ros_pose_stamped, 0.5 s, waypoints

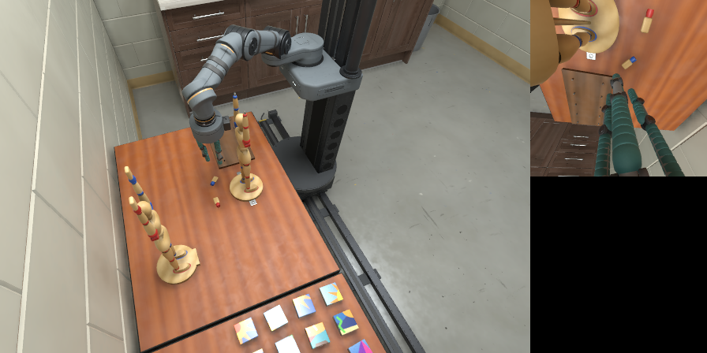R 569 321 108, -4 -10 -99, 61 79 -11, 38. Base. Camera 666 1048 920, -23 -56 -79, -93 37 0
pose: {position: {x: 0.5690, y: 0.3207, z: 0.1081}, orientation: {x: -0.321, y: -0.945, z: 0.056, w: 0.005}}
gripper: {position: 0.0383}
base: {forward: 0.0000, left: 0.0000, turn_left: 0.000}

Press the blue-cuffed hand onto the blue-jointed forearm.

pose: {position: {x: 0.5901, y: 0.3432, z: 0.0503}, orientation: {x: -0.324, y: -0.946, z: 0.023, w: 0.015}}
